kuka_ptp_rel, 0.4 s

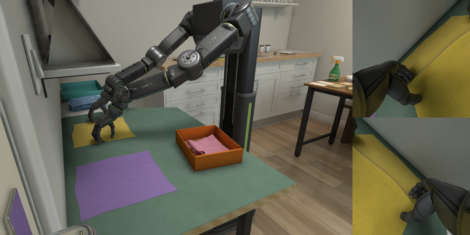R joints 50 3 -49 33 17 -41 35, 675 -100 13, 0 0 -100, 100 0 0, 43, tips 13 11 104, 18 67 105, 3 67 105, -11 67 102, -23 69 92. L joints 52 7 -61 34 27 -39 38, 677 116 13, 0 0 -100, -100 0 0, 43, tips 13 -12 105, 17 -67 105, 3 -67 105, -11 -67 102, -23 -69 91. Torso joints 800. Base. Camera 749 1016 435, -38 -85 -37, -91 41 -1

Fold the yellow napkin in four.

R: PTP_REL {A1 0.77, A2 -1.04, A3 0.12, A4 -2.81, A5 0.49, A6 1.34, A7 -0.80}
R: GRIP(43.2)
L: PTP_REL {A1 0.60, A2 -1.92, A3 0.29, A4 -4.56, A5 0.96, A6 2.30, A7 -1.78}
L: GRIP(42.9)
L: SET_index({index_x 0.9, index_y 0.3, index_z -0.1})
